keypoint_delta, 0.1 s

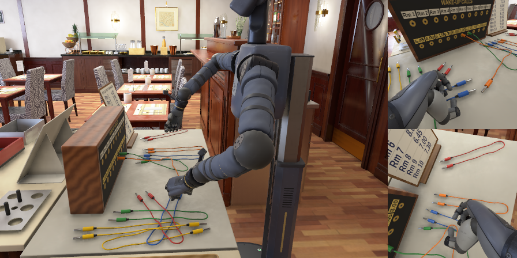R -149 494 1478, -43 65 -62, -5 67 74, 11, tips 17 28 106, 17 66 108, 7 43 74, -10 40 66, -21 39 59. L -47 596 1009, 9 86 51, 98 0 -18, 11, tips 17 -29 106, 17 -65 108, 6 -43 75, -10 -41 66, -22 -39 60. Camera 635, 0 31 95, 100 -1 0

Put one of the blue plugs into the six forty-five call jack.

R500500500500497497500503503t500500500i500500500m500500500r500500500l500500499 L501505516505500498496500500t500500500i500500500m500500500r500500500l500500500
